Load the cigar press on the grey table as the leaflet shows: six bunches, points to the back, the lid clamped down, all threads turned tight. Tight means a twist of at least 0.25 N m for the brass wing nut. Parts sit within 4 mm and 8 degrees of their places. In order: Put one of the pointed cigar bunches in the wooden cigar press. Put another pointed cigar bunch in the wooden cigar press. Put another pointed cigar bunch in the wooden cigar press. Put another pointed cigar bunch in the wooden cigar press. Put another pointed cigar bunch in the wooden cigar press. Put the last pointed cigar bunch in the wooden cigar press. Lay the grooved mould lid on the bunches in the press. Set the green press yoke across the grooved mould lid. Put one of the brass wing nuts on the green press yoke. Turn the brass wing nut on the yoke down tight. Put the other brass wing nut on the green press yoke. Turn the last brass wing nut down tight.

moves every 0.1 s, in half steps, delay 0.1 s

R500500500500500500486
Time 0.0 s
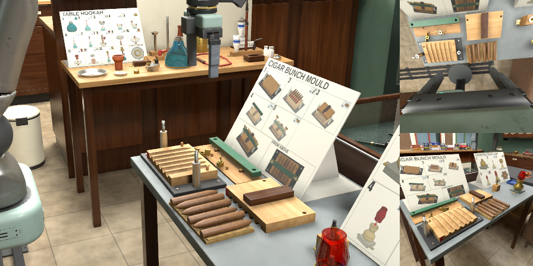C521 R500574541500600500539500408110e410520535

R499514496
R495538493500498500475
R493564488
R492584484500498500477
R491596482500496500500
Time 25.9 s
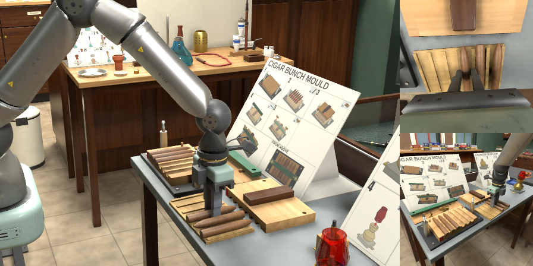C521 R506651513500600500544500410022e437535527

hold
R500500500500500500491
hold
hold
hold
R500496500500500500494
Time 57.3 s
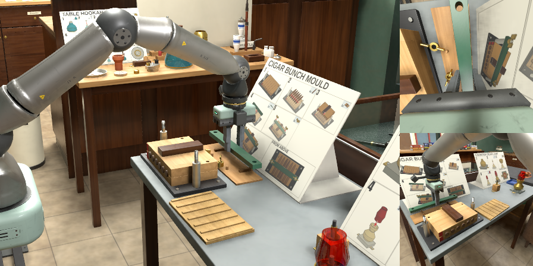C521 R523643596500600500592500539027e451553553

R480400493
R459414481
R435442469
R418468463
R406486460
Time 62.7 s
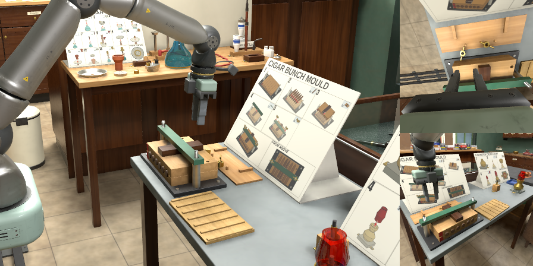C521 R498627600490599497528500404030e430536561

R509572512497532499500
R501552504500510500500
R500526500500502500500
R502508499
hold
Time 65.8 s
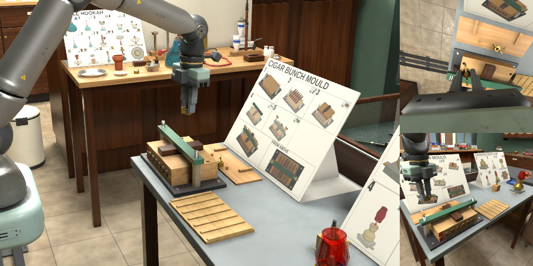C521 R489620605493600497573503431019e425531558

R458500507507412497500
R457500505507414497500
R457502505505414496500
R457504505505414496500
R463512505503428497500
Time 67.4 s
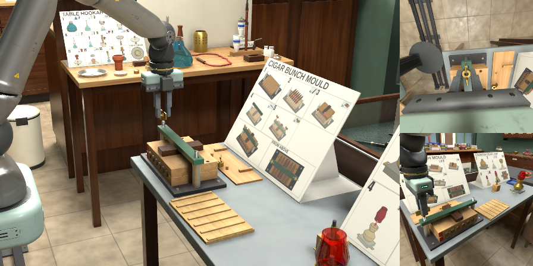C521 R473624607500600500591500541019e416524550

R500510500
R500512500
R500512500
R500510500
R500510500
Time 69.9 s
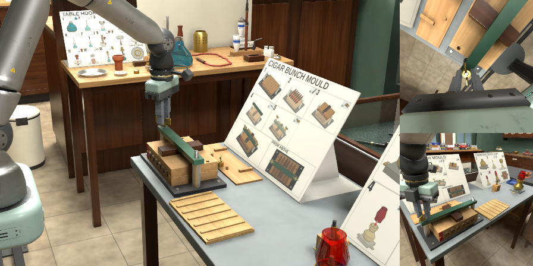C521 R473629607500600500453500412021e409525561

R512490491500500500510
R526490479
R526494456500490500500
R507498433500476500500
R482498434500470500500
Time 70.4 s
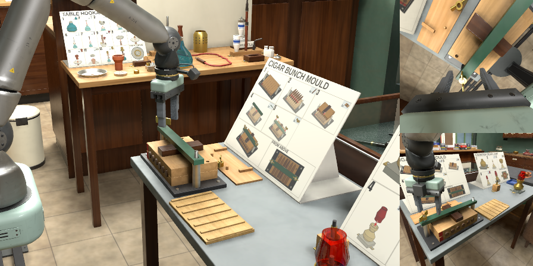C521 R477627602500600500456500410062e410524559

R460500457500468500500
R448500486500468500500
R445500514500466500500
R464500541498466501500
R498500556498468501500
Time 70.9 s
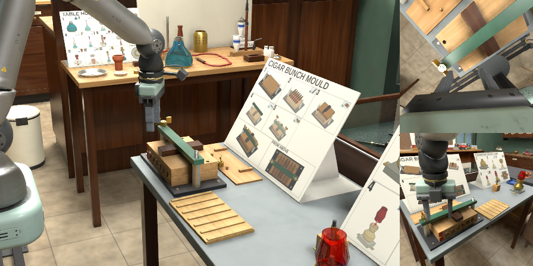C521 R466627595501600500488500401062e403520551

R532502552501468502500
R561502537501466502500
R574502510500466500500
R573502483500468500500
R547500459502468499500
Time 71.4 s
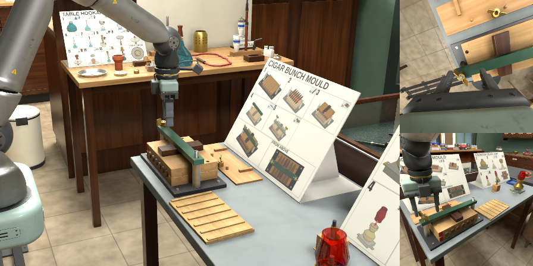C521 R478628603500600500520500402062e412525557

R514500446501468497500
R479500450499468498500
R454500468500468500500
R445500497500468500500
R452500526498468501500
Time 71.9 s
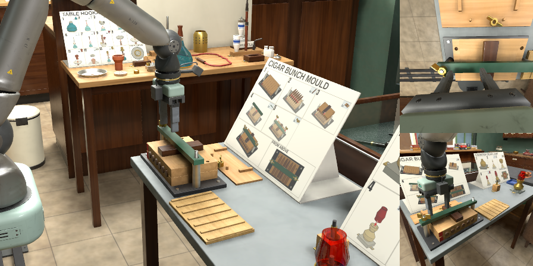C521 R476628593500600501549500413062e412523551

R479502553498466501500
R510502567501466502500
R540500562501468502500
R562500545500468500500
R565502514502468499500
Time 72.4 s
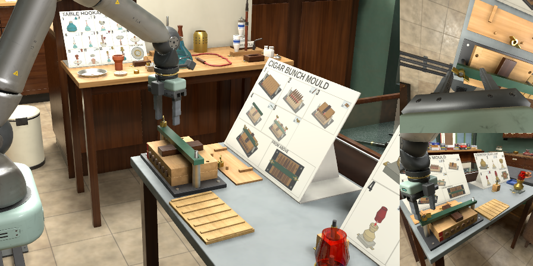C521 R477628607500600499574500433062e415525556

R556502479502468499500
R528500455502468499500
R498500443501468497500
R470500454499468498500
R450500476500468500500
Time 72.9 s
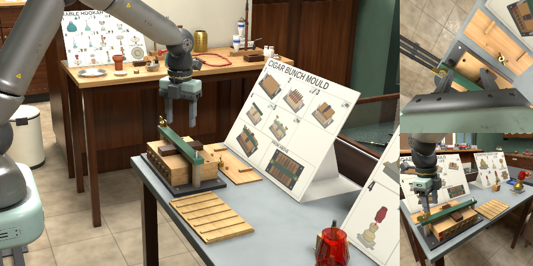C521 R486628600500600501590500456062e420527553

R449500513500468500500
R458500548498466501500
R482502571498466501500
R510502577501468502500
R534500562501468502500
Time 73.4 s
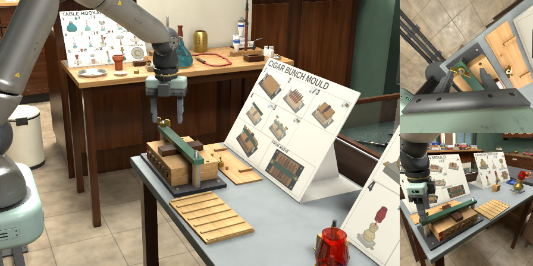C521 R476628608500600500599500489062e417525553

R552502536500468500500
R552500497502468499500e530520506
R542500465502468499500
R516500447500468500500
R490500444500468500500
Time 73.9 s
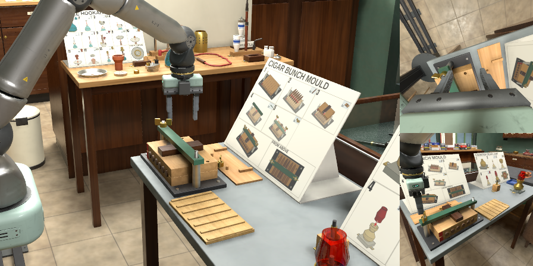C521 R487628610500600500598500520062e426531556

R461502465500466500500
R444500500499466498500
R442500528498476501500
R450500549
R467504532500498500500
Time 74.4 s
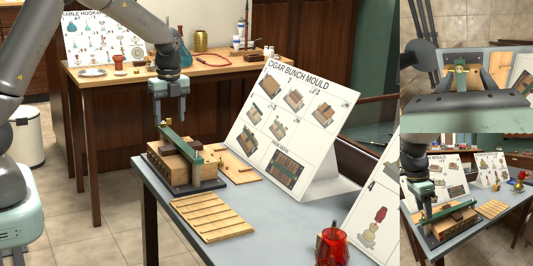C521 R477628607500600500589500545062e420527551

R484510491
R495508470
R498504484
hold
hold
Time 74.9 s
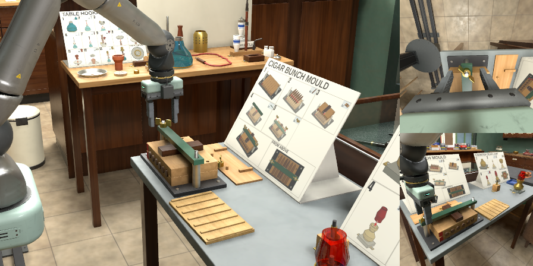C521 R473630607500600500589500546062e418525551

R500500500500500500468
hold
hold
hold
hold
R502500499500522500500
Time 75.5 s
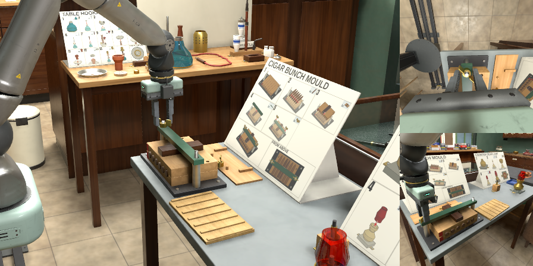C521 R473630607500600500589500546030e418525551

R502500499500556500500
R501500502500576500500
R498500501500580500500
R500500500500580500500
R500500500501580502500
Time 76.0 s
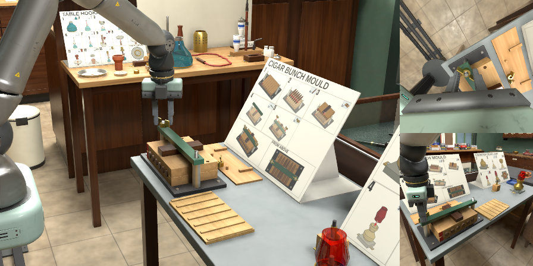C521 R473630607500600500599500489030e416525553

R500500500500576500500
R500500500500570500500
R500500500500562500500
R500500500500552500500
R500500500500542500500
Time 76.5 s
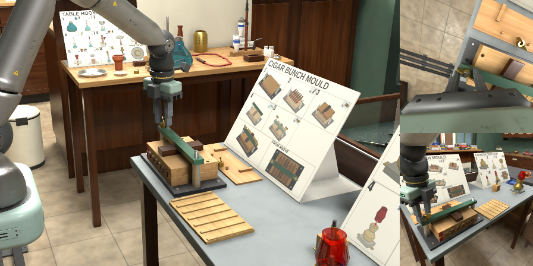C521 R473630607500600500572500430031e414525556

R500500500500534500500
R500500500500522500500
hold
R500500500500506500500
hold
R500500500500504500511
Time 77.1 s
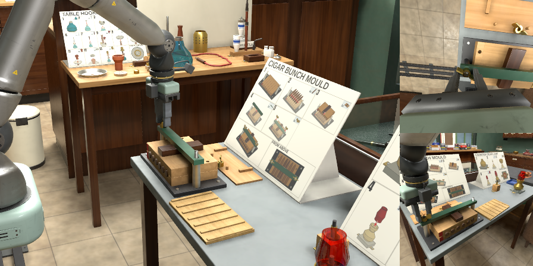C521 R473630607500600500557500418031e413525557

hold
hold
hold
hold
R500484500
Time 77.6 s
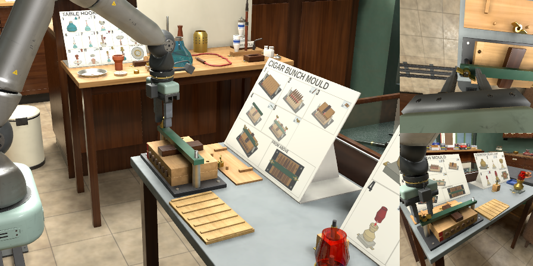C521 R473630607500600500555500417042e413525557

R502460499500502500504
R523452487500512500500
R557462470500528500505
R582476456500538500500
R591490453500542500505
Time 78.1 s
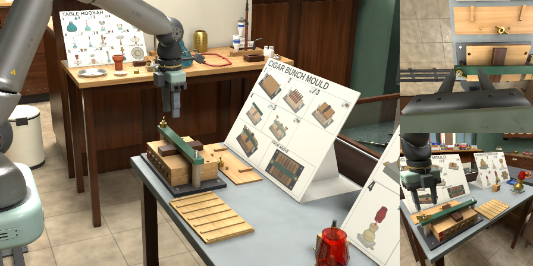C521 R481621603500600500543500410051e413524556

R593498452500544500500
R593502452500544500506
R588514454500542500500
R582534456500540500500
R563560468500530500500
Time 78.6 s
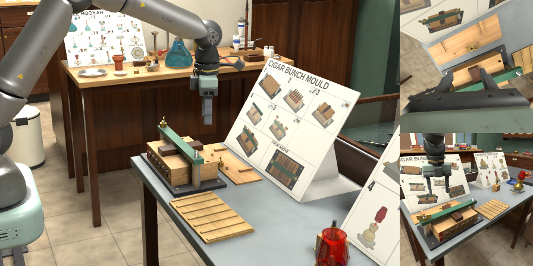C521 R506622590500600500503500400062e426532557

R537582480499518498500
R516580492501508497500
R506560498
R500534500
hold
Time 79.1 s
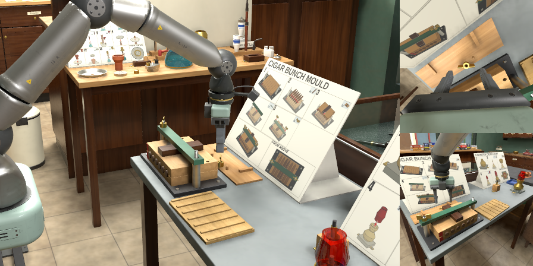C521 R513640586500600500490500400062e437541559

hold
R500500500
hold
R500514500
R500534500
R500546500498502501500
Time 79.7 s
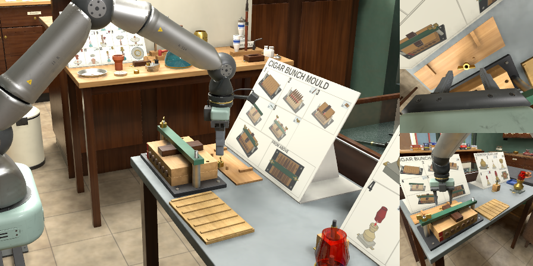C521 R513641586500600501491501400062e437542560

R500544500
R500528500500500500500
R500510500
R500502500
hold
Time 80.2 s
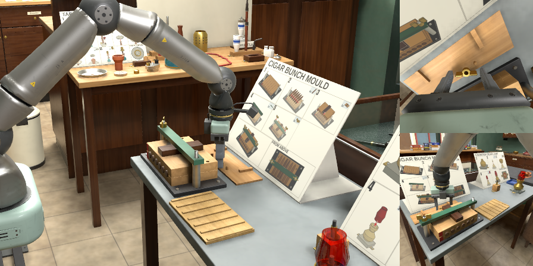C521 R513651586500600500490500400062e440545561

R500500500500500500476
hold
hold
hold
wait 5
R500484500
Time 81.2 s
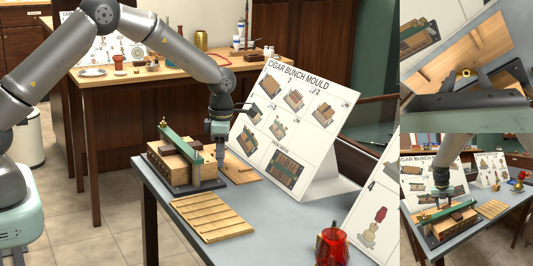C521 R513651586500600500490500400049e440545561

R500458500
R500428500
R500406500
R495396491500488500500
R490398478500472500500
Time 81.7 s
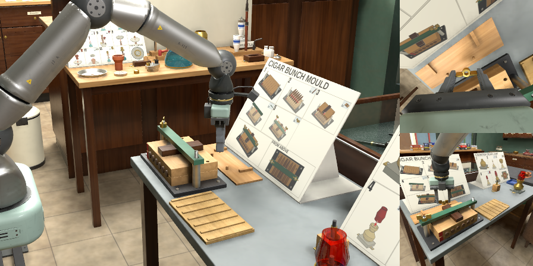C521 R513640586500600500490500400049e436540559

R483422460500452500500
R475454445498430501500
R470480437499418503500
R467494435501414502500
R468500433500412500500
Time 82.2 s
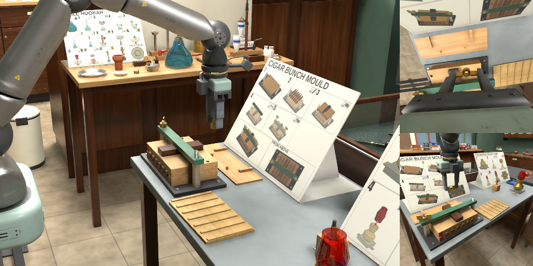C521 R508619574500600500541500409049e427530548

R469500435500412500500
R469502435500414500500
R469504435500416500500
R474512448498430501500
R483522466498454501500
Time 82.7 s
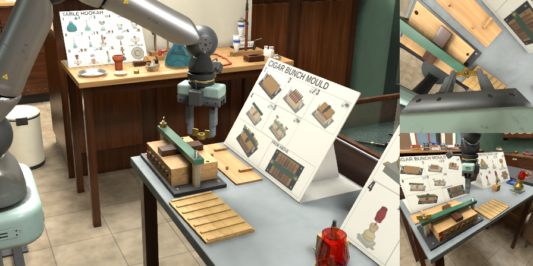C521 R500619558500600500592500462049e419524536

R491522482500476500500
hold
R500502500500498500500
hold
hold
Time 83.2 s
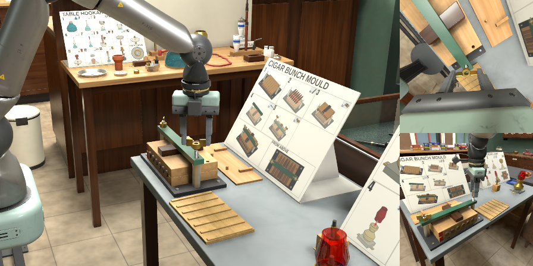C521 R497623551500600500600500491049e418523534

R500502500
R500506500
R500508500
R500510500
R500510500
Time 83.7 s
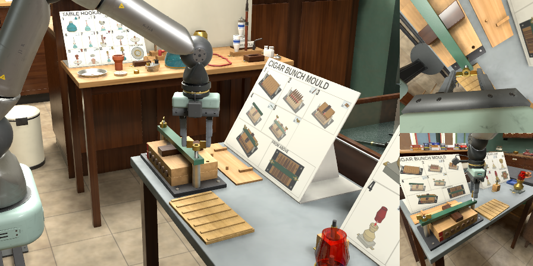C521 R497625551500600500600500491049e419523534

R500512500
R500512500
R500510500
R500510500500502500500
R500508500500532500500
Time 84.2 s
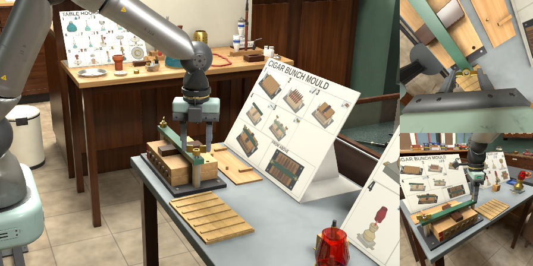C521 R497628551500600500600500491049e420524534

R500502500500576500500
R500502500500602500500
R500502500500608500500
R500502500500608500500
R500502500500608500500
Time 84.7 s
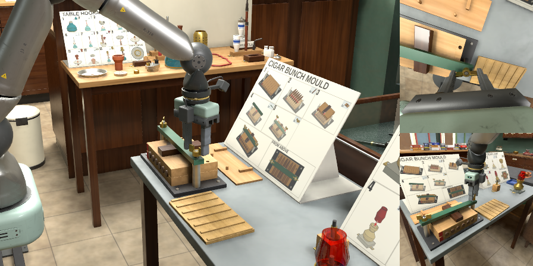C521 R497628551500600500564500423049e420524537

R500502500500608500500
R500502500500608500500
R500502500500606500500
R500502500500606500500
R500502500500608500500
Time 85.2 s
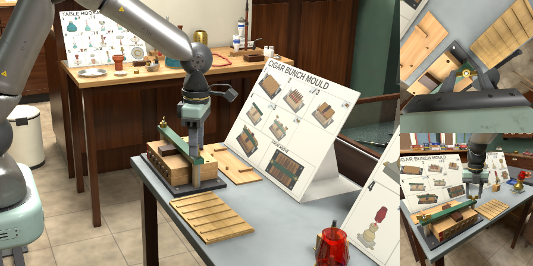C521 R497628551500600500467500406049e419524543

R500502500500606500500
R500502500500576500500
R500502500500532500500
hold
hold
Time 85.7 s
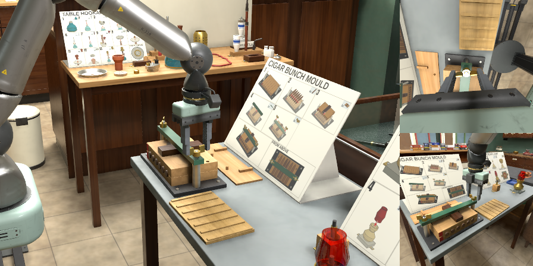C521 R497628551500600500416500445049e418525547

R500500500500498500513
R501498497
R509496479
R512494459
R488496445500496500500
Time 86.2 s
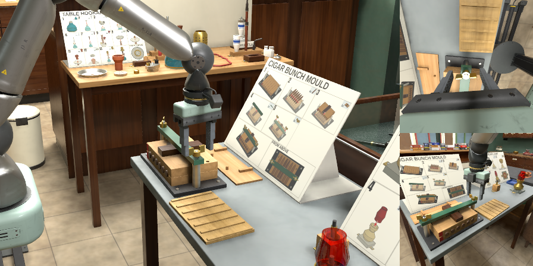C521 R498628548500600500417500445062e419525546

R457496443500490500500
R439498469500488500500
R438500506500486500500
R451500540500486500500
R475500559500488500500
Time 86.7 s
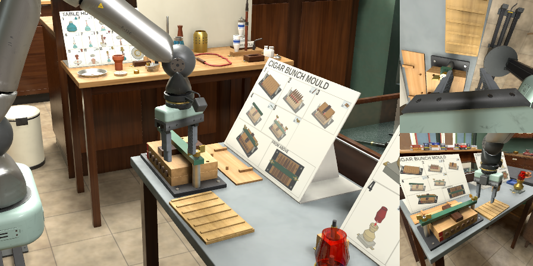C521 R487627540500600500422500438062e410520540

R511500558498488501500
R543500541501488502500
R564502506501486502500
R565502469500486500500
R543502443502488499500
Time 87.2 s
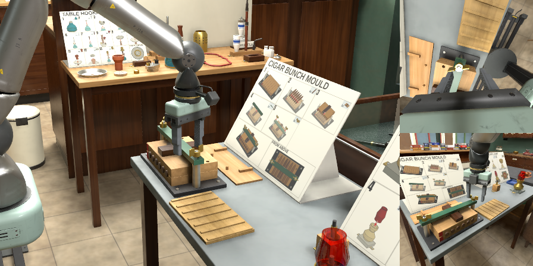C521 R493627550499600499431499428061e414522544

R513502433501490497500
R476500447499488498500
R447500473500488500500
R437500509500488500500
R449500541498488501500
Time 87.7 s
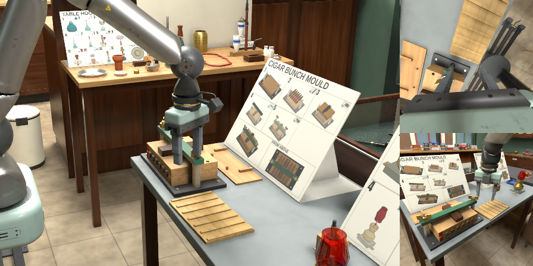C521 R492628538500600500439500421062e414522539

R479500559498488501500
R515500556500486500500
R551502532501486502500
R569502506501488502500
R563502470502488499500
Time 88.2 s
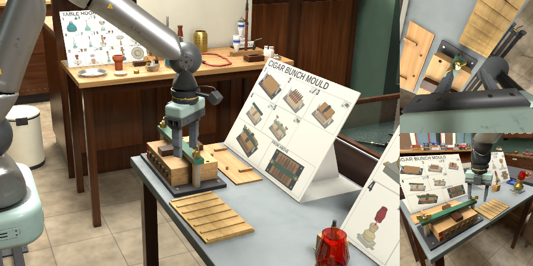C521 R492628549499600500450499414061e414522542

R543500443501488497500
R507500438499488498500
R470502449500488500500
R443500479500488500500
R436500511500488500500
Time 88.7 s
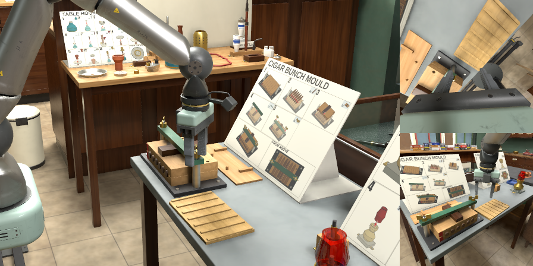C521 R495628537500600500460500408062e418524539

R454500543498488501500
R483500558498488501500
R525502555501486502500
R556502535501486502500
R569502502500488500500
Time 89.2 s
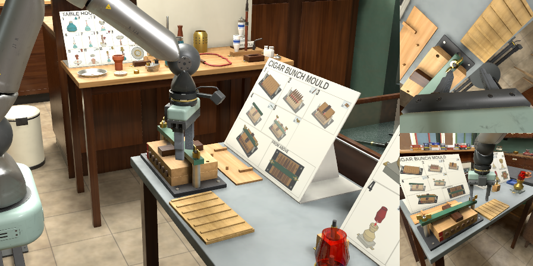C521 R491628548500600500471500404061e413521540

R565500469502488499500
R537500445502488499500
R501502440499488498500
R462500455499488498500
R441500479500490500500
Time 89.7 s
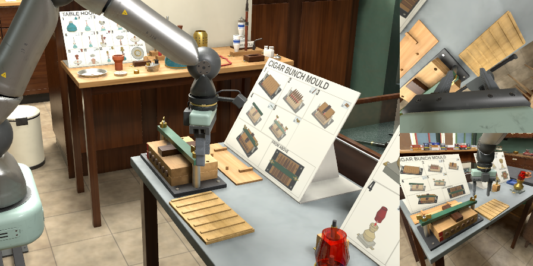C521 R500628538500600500483500401062e422525539

R439500514500488500500
R454500543498486501500
R493500554498488501500
R532500552500488500500
R558502534
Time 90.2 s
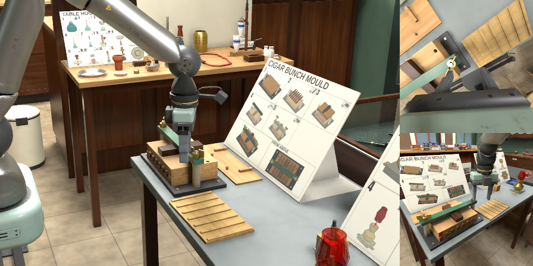C521 R490628544500600499493499400061e414521538

R559502516
R526506514
R486510520
R478506517
hold
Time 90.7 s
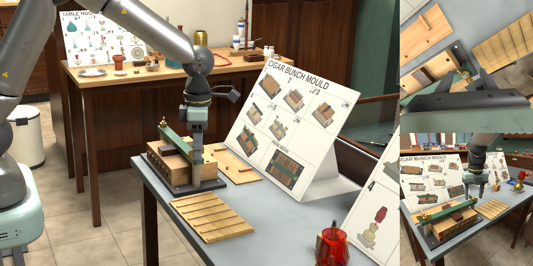C521 R497630551500600500497500400062e421525541

hold
hold
R500500500500500500468
hold
hold
hold
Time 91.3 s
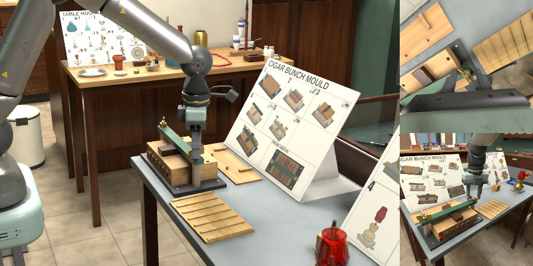C521 R497630551500600500497500400030e420525542

R500500500500506500500
R500500500500534500500
R500500500500564500500
R500500500500576500500
R500502500500580500500
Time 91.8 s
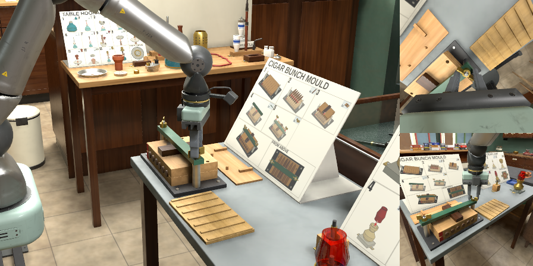C521 R497630551500600500471500404030e420525543

R500502500500580500500
R500500500500578500500
R500500500500572500500
R500500500500566500500
R500500500500558500500
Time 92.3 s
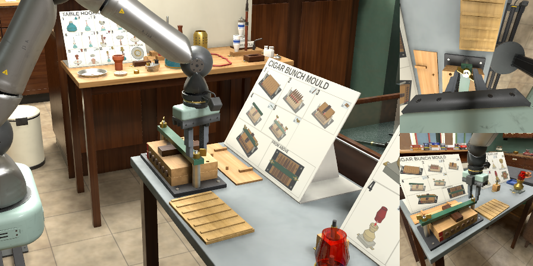C521 R497630551500600500414500448030e419525547

R500500500500548500500
R500500500500538500500
R500500500500530500500
R500500500500518500500
hold
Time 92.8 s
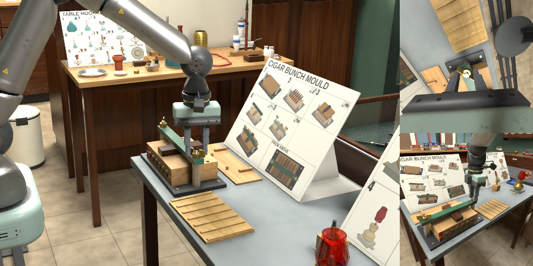C521 R497630551500600500401500487031e419526550

hold
R500500500500504500511
hold
hold
hold
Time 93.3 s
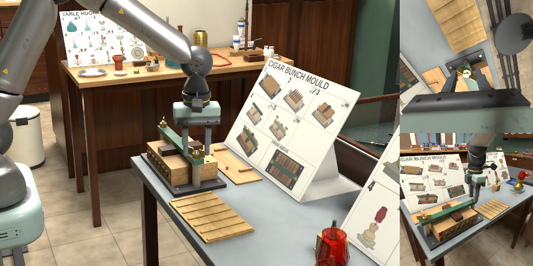C521 R497630551500600500401500490042e419526550

R500496500
R500480500
R500458500500500500507
R495434498
R487420494500500500517
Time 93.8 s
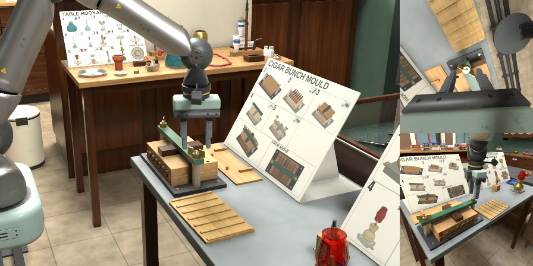C521 R497624551500600500400500490049e417524549

R477418489
R472424487500500500506
R475440490
R485460493
R492482496
